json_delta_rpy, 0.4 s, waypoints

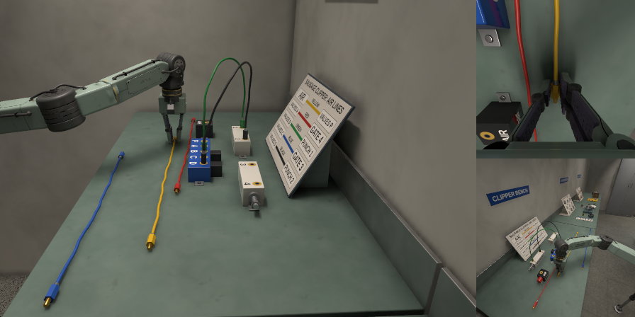R 826 170 21, 0 9 -100, -100 1 0, 14. Base. Camera 934 -1074 452, 8 92 -38, 100 -8 2

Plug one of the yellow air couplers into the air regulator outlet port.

{"arm": {"position": {"x": 2.0, "y": 1.0, "z": 63.3}, "rotation": {"roll": -3.5, "pitch": -3.7, "yaw": 4.1}, "grip": 0.00}, "base": {"forward": 0.1, "left": 0.0, "turn_left": 0.0}}
